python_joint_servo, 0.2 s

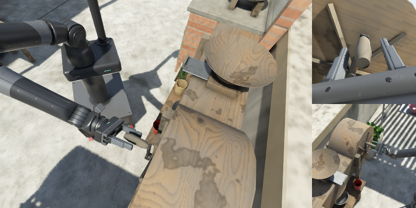R joints 51 60 67 118 123 37 135, 694 159 1010, 68 73 7, 57 -59 57, 63. Camera 852 141 1540, -44 23 -87, 33 94 8
arm.servo_j([0.883, 1.045, 1.162, 2.052, 2.139, 0.654, 2.349])
arm.gripper.move(0.063)

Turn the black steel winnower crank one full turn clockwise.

arm.servo_j([0.986, 1.034, 1.169, 2.130, 2.075, 0.672, 2.369])
arm.gripper.move(0.090)
